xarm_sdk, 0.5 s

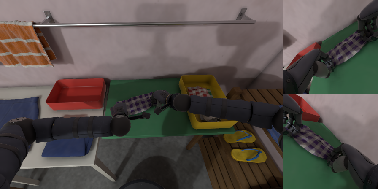R 543 -71 832, 14 16 -98, 87 46 20, 0, tips 17 44 121, 21 58 124, 4 59 124, -12 57 122, -27 59 109. L 476 86 833, 21 -1 -98, -94 -27 -20, 0, tips 17 -44 121, 20 -58 124, 4 -58 124, -13 -57 121, -28 -59 109. Base. Head 0 50. Camera 126 0 1417, 64 0 -77, 0 -100 0
right.set_servo_cartesian([543.0, -71.5, 832.1, 168.4, -4.0, 118.7])
right.set_gripper_position(0)
right.move_thumb(17.2, 44.0, 120.6)
right.move_index(21.2, 57.8, 124.0)
right.move_middle(4.0, 58.9, 123.6)
right.move_ring(-12.4, 57.3, 121.6)
right.move_little(-27.4, 59.5, 109.5)
left.set_servo_cartesian([475.6, 86.3, 833.2, -168.5, -3.9, -74.6])
left.set_gripper_position(0)
left.move_thumb(16.5, -44.1, 120.6)
left.move_index(20.4, -58.1, 124.2)
left.move_middle(4.2, -58.2, 123.7)
left.move_ring(-12.7, -56.7, 121.5)
left.move_little(-27.6, -58.9, 109.3)
base.move(0.0, 0.0, 0.0)
head.move(0.0, 50.1)

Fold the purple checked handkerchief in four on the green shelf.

right.set_servo_cartesian([542.9, -70.8, 830.2, 167.3, -4.2, 118.8])
right.set_gripper_position(2)
right.move_thumb(17.0, 51.6, 118.0)
right.move_index(20.6, 49.4, 122.5)
right.move_middle(3.8, 54.1, 123.1)
right.move_ring(-12.4, 53.6, 121.8)
right.move_little(-27.4, 56.2, 109.5)
left.set_servo_cartesian([476.9, 87.1, 830.7, -167.3, -3.9, -74.7])
left.set_gripper_position(1)
left.move_thumb(16.7, -52.4, 118.0)
left.move_index(20.9, -50.2, 121.5)
left.move_middle(4.1, -54.7, 122.8)
left.move_ring(-12.7, -54.9, 121.5)
left.move_little(-27.5, -56.6, 109.3)
head.move(0.1, 50.1)
